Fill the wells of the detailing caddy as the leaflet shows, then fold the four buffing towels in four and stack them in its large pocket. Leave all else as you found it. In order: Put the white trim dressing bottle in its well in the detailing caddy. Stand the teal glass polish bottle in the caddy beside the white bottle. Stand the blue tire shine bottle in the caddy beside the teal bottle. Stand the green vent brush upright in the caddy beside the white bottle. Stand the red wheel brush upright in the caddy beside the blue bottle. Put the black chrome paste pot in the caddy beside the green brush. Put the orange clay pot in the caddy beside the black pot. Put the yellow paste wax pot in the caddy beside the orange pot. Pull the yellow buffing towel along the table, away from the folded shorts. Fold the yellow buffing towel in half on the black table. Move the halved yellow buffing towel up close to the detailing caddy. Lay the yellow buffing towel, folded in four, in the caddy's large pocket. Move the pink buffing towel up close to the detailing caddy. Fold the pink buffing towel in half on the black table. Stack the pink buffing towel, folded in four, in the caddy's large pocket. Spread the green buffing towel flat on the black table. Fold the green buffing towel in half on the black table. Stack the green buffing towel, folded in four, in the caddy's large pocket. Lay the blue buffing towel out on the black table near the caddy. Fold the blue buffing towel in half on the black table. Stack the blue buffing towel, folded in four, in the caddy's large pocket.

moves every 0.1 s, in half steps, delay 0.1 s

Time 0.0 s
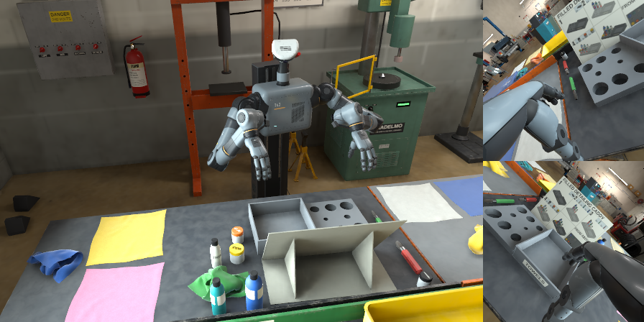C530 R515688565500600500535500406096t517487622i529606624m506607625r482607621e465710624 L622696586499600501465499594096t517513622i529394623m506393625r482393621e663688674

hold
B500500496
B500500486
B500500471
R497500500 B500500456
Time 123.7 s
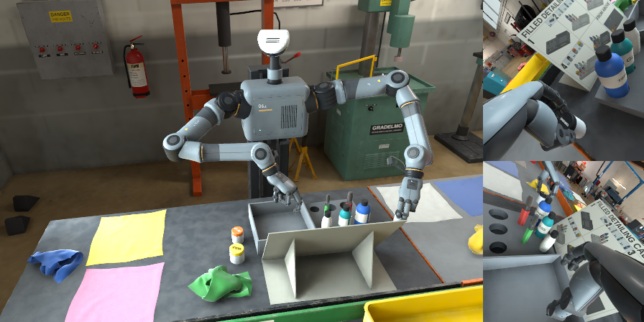C530 R537701521500600499580500439074t516502623i528592625m506593625r487540567e430657561 L644709514500600500537500593029t517480624i525433624m506435624r486457556e658615610

Re503480510 Le502480488
Re503478510 Le502480488
R498500499e503478510 Le502480488
Re503478510 L500498500e502482488
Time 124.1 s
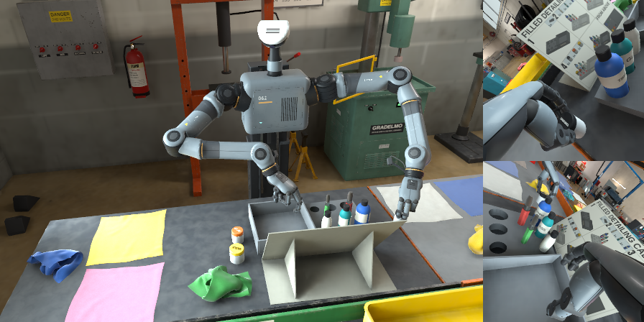C530 R537701521500600500580500439074t516502623i528592625m506593625r487540567e431653563 L644709514500600500537500593029t517480624i525433624m506435624r486457556e658611608

Re504478508 Le500484490
Re504478508 L500498500e501486493
Re504478508 Le501488493
Re504480508 Le499490494
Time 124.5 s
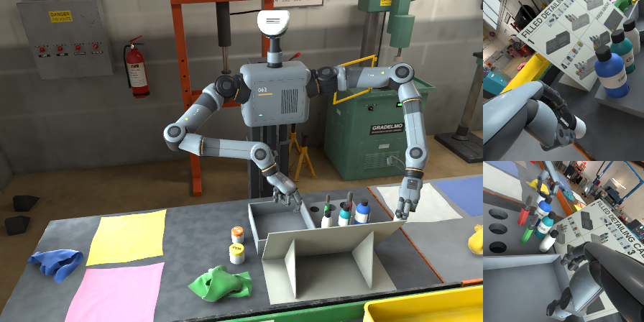C530 R537701521500600500580500439074t516502623i528592625m506593625r487540567e431648564 L644708514500600500538500593029t517480624i525433624m506435624r486457556e658607605

Re505486507 Le499492494
Re503488505 Le500494497
hold
R499498502e502492501 L500498500e500496500
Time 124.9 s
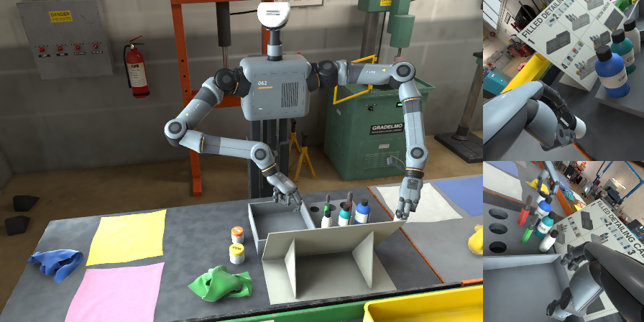C530 R537701521500600500580500439074t516502623i528592625m506593625r487540567e432644566 L644709514500600500537500593029t517480624i525433624m506435624r486457556e658606604

Re502492501
hold
hold
hold
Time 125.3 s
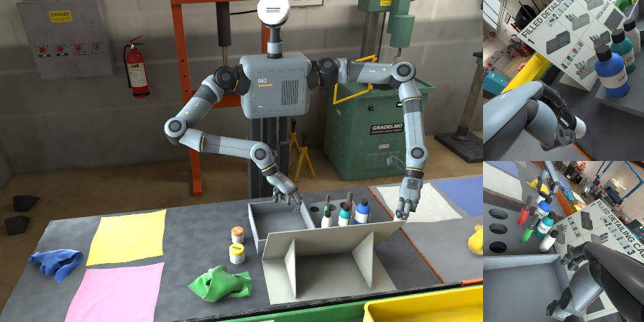C530 R537701522500600499580500439074t516502623i528592625m506593625r487540567e432643566 L644709514500600500538500593029t517480624i525433624m506435624r486457556e658605604

L499496502
L497498513
L493498531
L486498556
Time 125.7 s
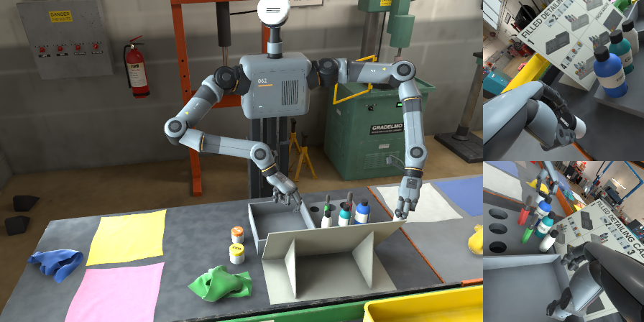C530 R537701521500600500580500439074t516502623i528592625m506593625r487540567e432643566 L644708515500600500537500593029t517480624i525433624m506435624r486457556e659605605

L480500579
L478500592
L479500591
L481500572501500498500
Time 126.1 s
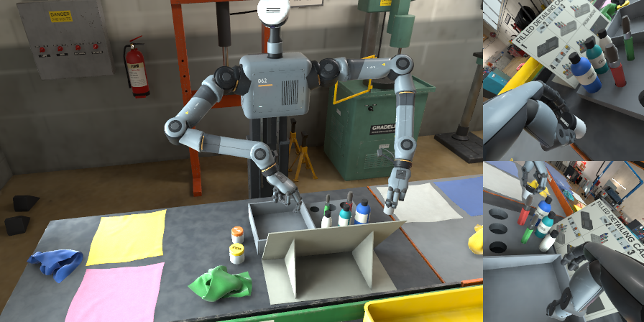C530 R537701522500600499580500439074t516502623i528592625m506593625r487540567e432643566 L640708533500600500537500593029t517480624i525433624m506435624r486457556e660601617

L483500553
L482502545
L482504545
L473502547500502500500
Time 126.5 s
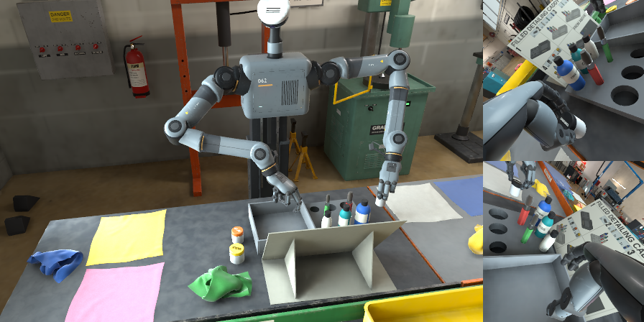C530 R537701521500600500580500439074t516502623i528592625m506593625r487540567e432643566 L636709545501600500537500593029t517480624i525433624m506435624r486457556e660599628

L461500548
L451500548
L435498543
L420498536
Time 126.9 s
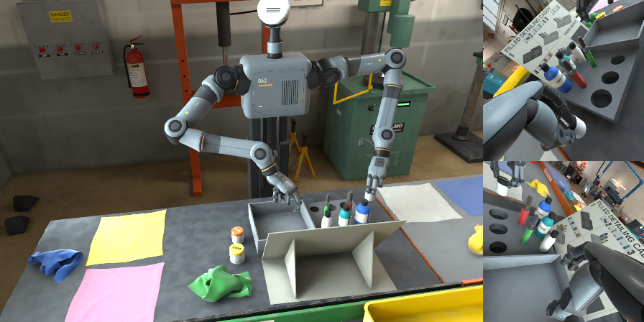C530 R537700522500600499580500439074t516502623i528592625m506593625r487540567e432643566 L627709555501600500538500593029t517480624i525433624m506435624r486457556e660600636

L409498524502498501500
L405500513
L403500502500496500500
L404498492500494500500
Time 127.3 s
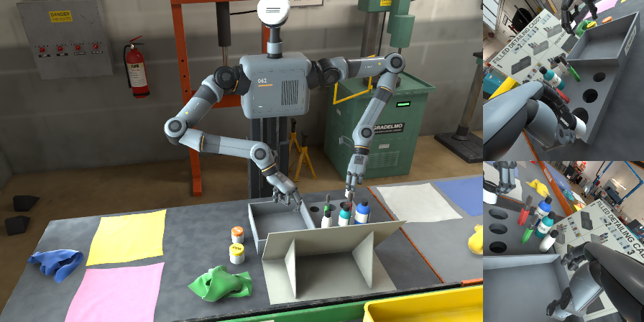C530 R537700522500600499580500439074t516502623i528592625m506593625r487540567e432643566 L607709560501600500536499593029t517480624i525433624m506435624r486457556e660604637

L404498485500494500500
L404498482500494500500
L408498480499494502500
L413500477499494502500
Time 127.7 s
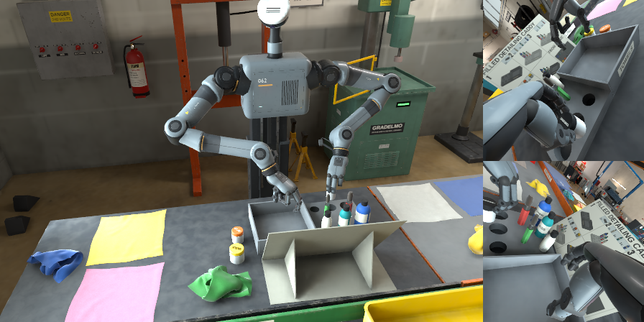C530 R537700522500600499580500439074t516502623i528592625m506593625r487540567e432643566 L586709556501600500532499595029t517480624i525433624m506435624r486457556e658625635

L430502469500494500500t502475494i499511497m500512495
L446506462500496500500t502474493
L465512464500498500500t502475494
L480516471500498500500t502479495i499509498m500510496
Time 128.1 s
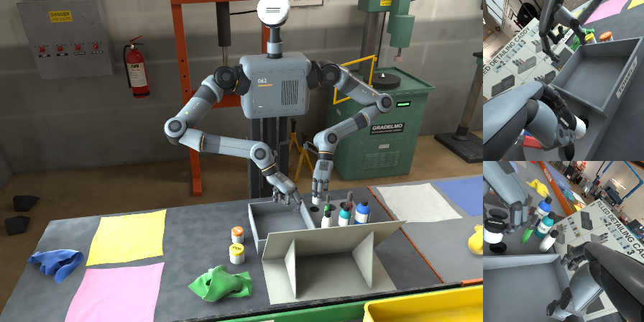C530 R537700522500600499580500439074t516502623i528592625m506593625r487540567e432643566 L571710549501600500529500596029t516480624i525433625m506435624r486457556e651645627

L492516484t502477494i499510497m500511495
L498512496t502481496i499508498m500509496
L500506500
hold
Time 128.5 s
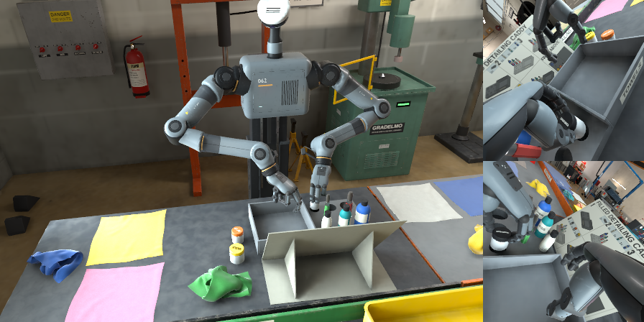C530 R537700522500600499580500439074t516502623i528592625m506593625r487540567e432643566 L569713547501600500528499596030t516480624i525433625m506435624r486457556e647650624

hold
L500500500
L502502501499500502500
L502506501
L502510501499500502500
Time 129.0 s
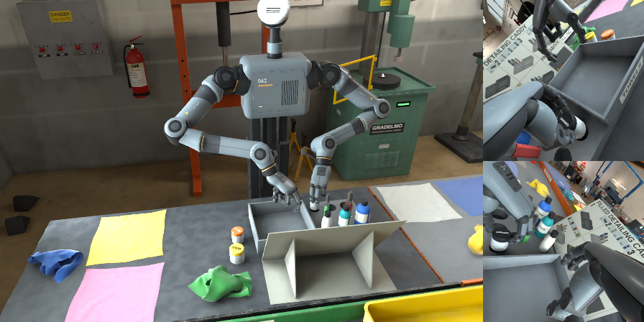C530 R537701521500600499580500439074t516502623i528592625m506593625r487540567e432643566 L569714547500600500528500596030t517480624i525433625m506435624r486457556e647650624

L502510501
L502510501
L500510500
L498508499
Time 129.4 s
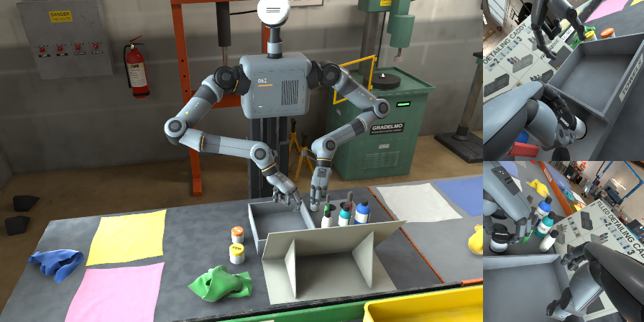C530 R537700522500600499580500439074t516502623i528592625m506593625r487540567e432643566 L570716547500600500528501596030t517480624i525433625m506435624r486457556e647650625

L500506500
hold
hold
L500500500
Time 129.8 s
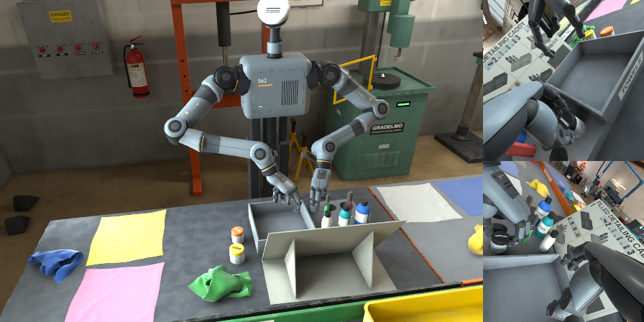C530 R537700522500600499580500439074t516502623i528592625m506593625r487540567e432643566 L570717547500600500528501596030t517480624i525433625m506435624r486457556e647651625

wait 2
L500502500
L500504500
L499508502
L499510502
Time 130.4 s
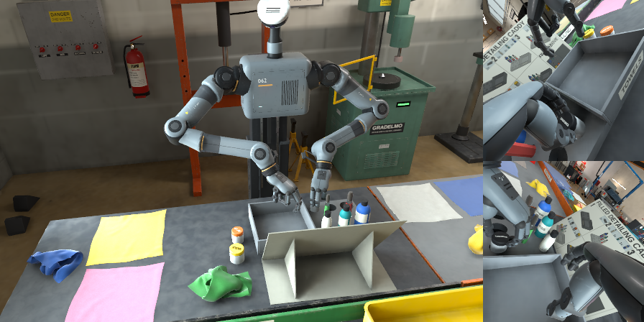C530 R537700522500600499580500439074t516502623i528592625m506593625r487540567e432643566 L570718547500600499528501596030t517480624i525433625m506435624r486457556e646651625

L500512500
L500514500
L500514500
L500512500
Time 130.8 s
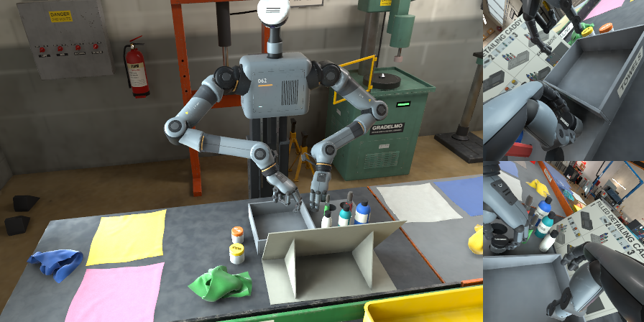C530 R537700522500600499580500439074t516502623i528592625m506593625r487540567e432643566 L570721547500600500528501596030t517480624i525433625m506435624r486457556e645652626

L500510500
L500506500
hold
hold
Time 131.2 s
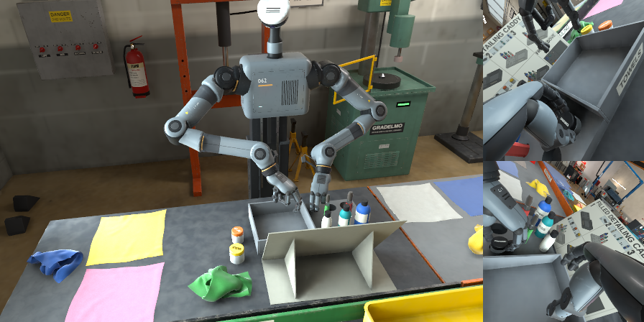C530 R537700522500600499580500439074t516502623i528592625m506593625r487540567e432643566 L570723547500600500528501596030t517480624i525433625m506435624r486457556e645653626

L499500502t501485497i500506498m500507497
Lt500495499i500502499m500502499
L500500500t500501500i500499500m500499500
Lt500502500i500499500m500499500
Lt500502500i500498500m500498500
Lt500502500i500498500m500498500
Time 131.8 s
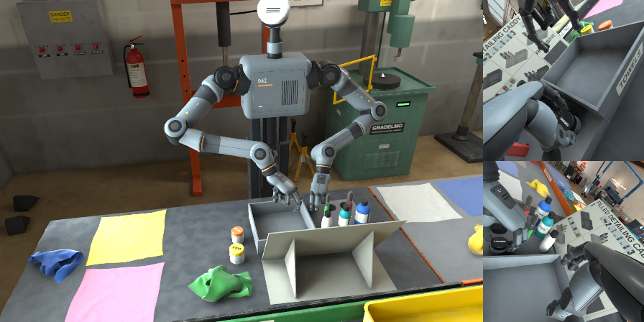C530 R537700522500600499580500439074t516502623i528592625m506593625r487540567e432643566 L569723547500600499528501596033t516482624i525431625m506433624r486457556e645653626

Lt500505500i501493500m500493500r500501502
Lt500504500i501493500m500491500r500501505
Lt500502500r500501505
Lt500498500r500501505
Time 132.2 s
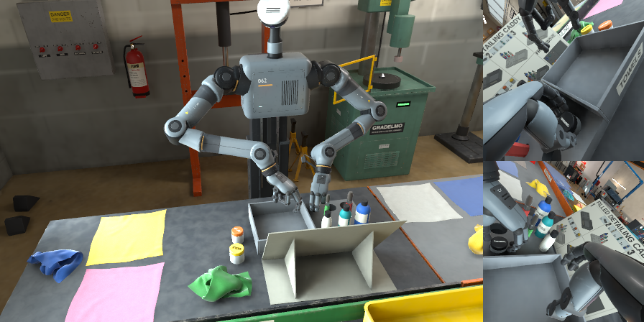C530 R537700522500600499580500439074t516502623i528592625m506593625r487540567e432643566 L570723547500600499528501596043t516486624i526426625m506427624r487458558e645653626

Li500499500r500501505
Lr500501505
hold
Lt500499500
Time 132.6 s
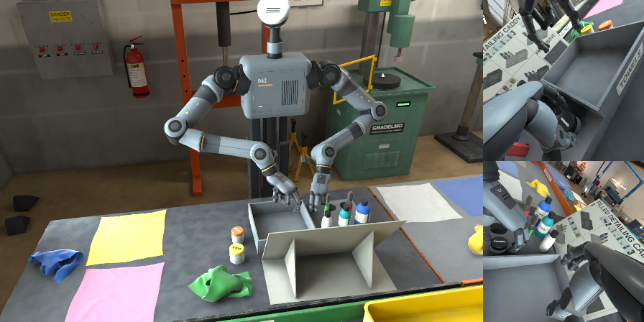C530 R537700522500600499580500439074t516502623i528592625m506593625r487540567e432643566 L570723547500600499528501596045t516484624i526423625m506423624r487459565e645653626

hold
Le504496495
Le511486480
Le518474468
L500500500e518470461
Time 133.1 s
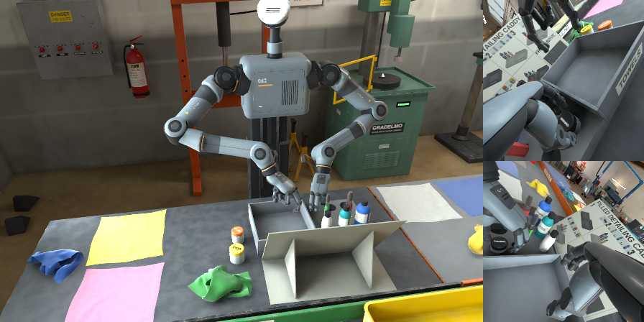C530 R537700522500600499580500439074t516502623i528592625m506593625r487540567e432643566 L569723547500600499528501596044t517484624i526423625m506423624r487459566e646652624

Rt500501500i500499500 Le517470460
R496500499500502500500t500503500m500499500 L500494500e514474470
R487500497500504500500t501509501i500495501m500496500r500500499 L499486502e508484486
R473500496500508500500t500502500i500497500m500497500r500501500 L499476504e508486496
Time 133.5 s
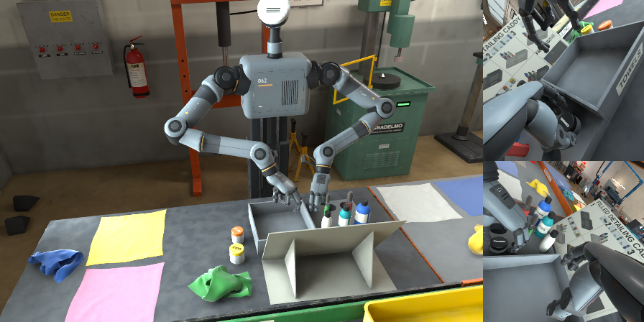C530 R536701521500600499579500439073t516502623i528591625m506593625r487540567e432643566 L570723547500600499528501596044t517484624i526423625m506423624r487459566e649646617

R458500495500512500500t500507500i500496500m500497500 L501462506e511480499
R448502492500516500500t500497500i500500499m500499500r500500501 L508450509500502500500e519466505
R445504489500518500500i500501500 L522448515500506500500e528448512
R445502489500518500500 L547460522500514500500e537422524
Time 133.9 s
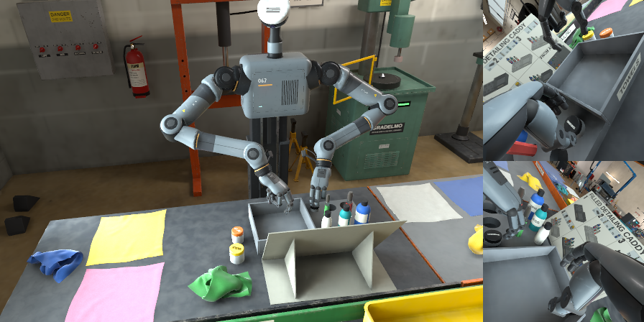C530 R528701520500600500574500432063t517508624i527587625m506589625r487541567e427641571 L570715548500600499528501596044t517484624i526423625m506423624r487459566e652641617

R445500489500518500500 L572476529500520500500e538398538
R443502491502518501500 L585486535501524498500
R443502491502518501500 L588490537501526498500
R445504489500516500500 L588490534500526500500
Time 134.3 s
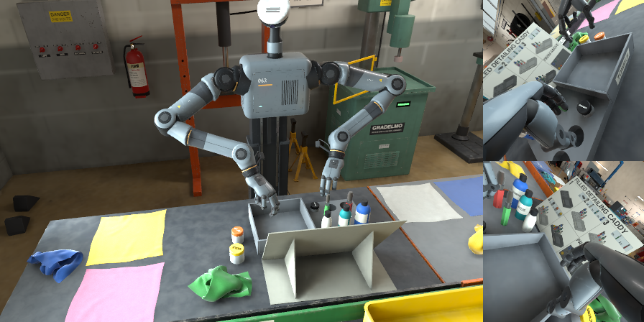C530 R516701518500600500563500423068t517504624i527589625m506589625r487540567e421637577 L584708554500600499541501591044t517484624i526423625m506423624r487459566e660620624

R443506488500516500500 L592490530501526498500
R443510488500518500500 L591494521503528500500
R444512486500518500500 L592496510502530501500
R447516486499518502500 L589500497500532500500
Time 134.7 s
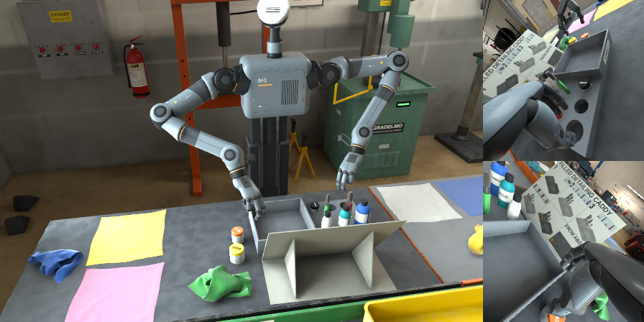C530 R503703515500600500553500415068t517504624i527589625m506589625r487540567e416633583 L604706560501600500559500581044t517484624i526423625m506423624r487459566e660599630

R450520488499516502500 L586504489500532500500
R460522489500512500500 L582504481502532501500
R466524491500510500500 L580504480503532500500
R477526494500508500500 L579506478501532498500
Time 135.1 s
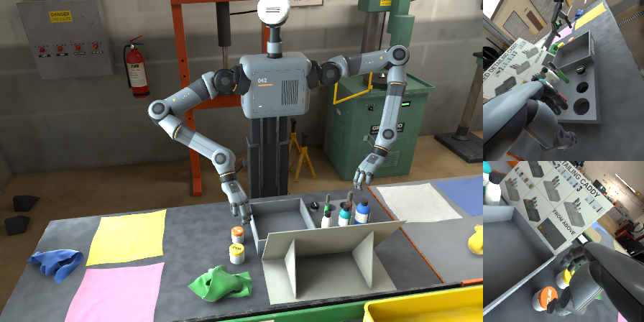C530 R493707513500600500543500409068t517504624i527589625m506589625r487540567e414632587 L623706558500600499577501564044t517484624i526423625m506423624r487459566e660595629

R488526498 L580506477500532500500
R497526500 L577504477500530500500
R498524499 L574504477501530498500
R500520500 L561504482501524498500
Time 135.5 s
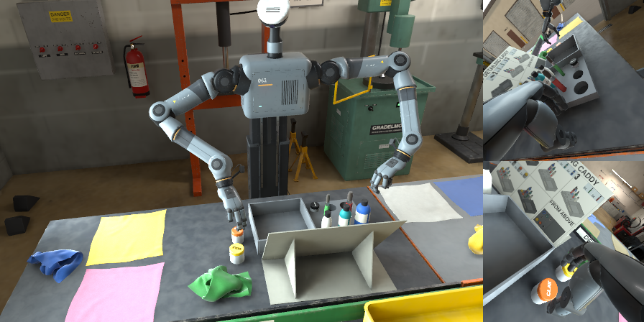C530 R490712512500600500539500408068t517504624i527589625m506589625r487540567e414635589 L641707553500600499590500544044t517484624i526423625m506423624r487459566e661601625

R500514500 L540502488500516500500
R500508500 L522500495500508500500
hold
L500500500501500498500
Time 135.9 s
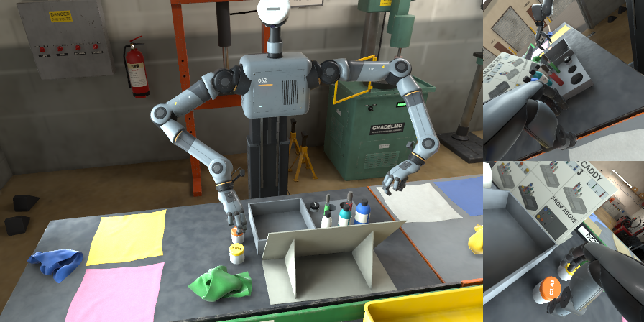C530 R490716512500600500539500408068t517504624i527589625m506589625r487540567e415637589 L650708550500600499595500531044t517484624i526423625m506423624r487459566e661607621

R499498502500502500500
L500500500500500500500
R500500500
hold
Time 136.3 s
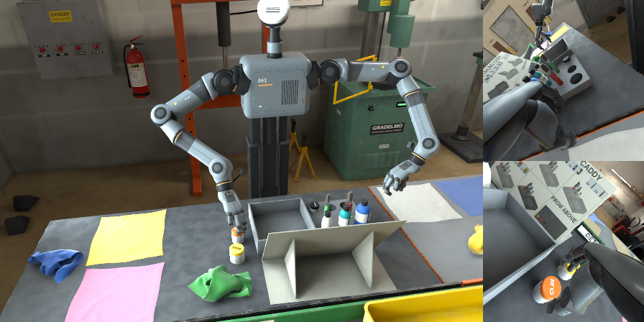C530 R489715512500600500539500408068t517504624i527589625m506589625r487540567e415637590 L650708550500600500595500531044t517484624i526423625m506423624r487459566e661607621

R500504500
R500508500
R499516502
R500524503
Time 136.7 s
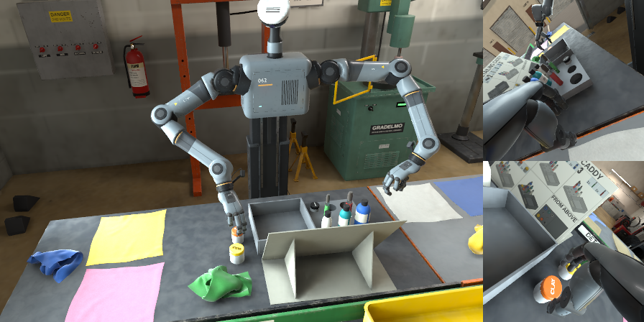C530 R489717512500600500539500408068t517504624i527589625m506589625r487540567e415638590 L650708550500600500595500531044t517484624i526423625m506423624r487459566e661607621

R500530503
R498532503
R500526503
R499516502e502504497
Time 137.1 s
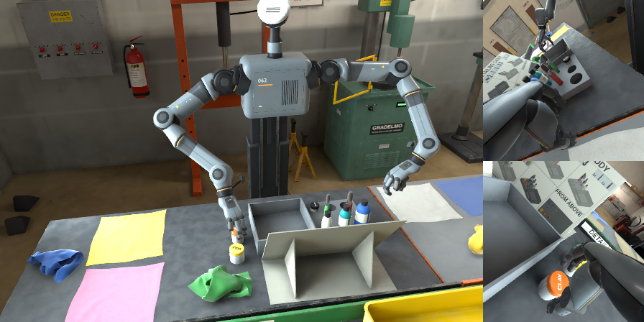C530 R489723513500600500539500408068t517504624i527589625m506589625r487540567e417641591 L650708550500600500595500531044t517484624i526423625m506423624r487459566e661607621

R500510503
hold
R500500500
hold
Rt500499500
Rt500503500i500496500m500495500
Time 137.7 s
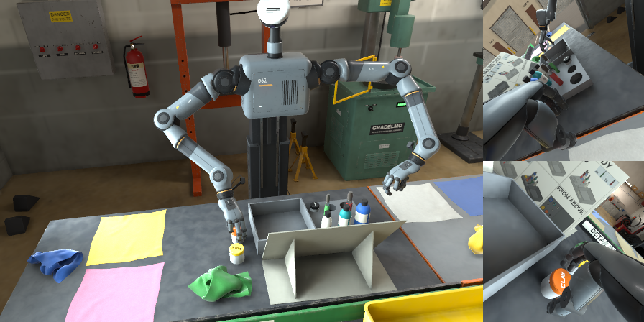C530 R489725513500600500539500408068t517504624i527589625m506589625r487540567e418642590 L651708550500600500595500531044t517484624i526423625m506423624r487459566e661607621

hold
Ri500496500m500495500
Rt500503500i500495500m500495500
Rt500503500m500495500
